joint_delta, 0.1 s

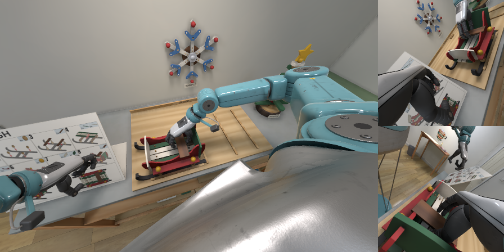R joints 68 65 -87 122 82 -41 -19, 363 -174 117, -2 3 -100, 32 95 2, 47, tips 15 16 124, 23 78 126, 6 78 125. L joints 69 61 -79 130 57 -55 28, 398 157 166, 0 -1 -100, -70 71 0, 27, tips 16 -18 107, 16 -76 108, 6 -43 74. Torso joints 365. Base. Head -35 52. Camera 111 -43 594, 51 -35 -79, -57 -82 0

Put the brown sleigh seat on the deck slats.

R505503504505504494502501t500500500i500500500m500500500 Lt500500501i499500500m500500500
